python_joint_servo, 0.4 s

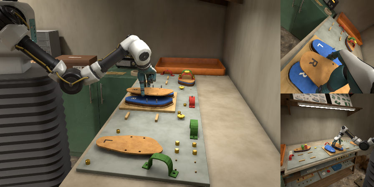R joints 41 -1 87 32 -104 -56, 572 -133 84, 7 -4 -100, 36 93 -1, 92, tips 15 -7 124, 24 99 126, 7 102 125, -10 43 56, -22 42 51. Torso joints 349. Base. Camera 381 -1162 429, 15 93 -33, 99 -16 -1
arm.servo_j([0.709, -0.018, 1.511, 0.560, -1.813, -0.980])
arm.gripper.move(0.092)
arm.move_thumb(0.015, -0.007, 0.124)
arm.move_index(0.024, 0.099, 0.126)
arm.move_middle(0.007, 0.102, 0.125)
arm.move_ring(-0.010, 0.043, 0.056)
arm.move_little(-0.022, 0.042, 0.051)
torso.move(0.349)
base.move(0.000, 0.000, 0.000)

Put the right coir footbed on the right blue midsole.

arm.servo_j([0.674, 0.042, 1.555, 0.630, -1.813, -0.989])
arm.gripper.move(0.077)
arm.move_thumb(0.015, 0.009, 0.127)
arm.move_index(0.023, 0.093, 0.127)
arm.move_middle(0.007, 0.090, 0.126)
arm.move_ring(-0.010, 0.042, 0.056)
arm.move_little(-0.021, 0.042, 0.051)
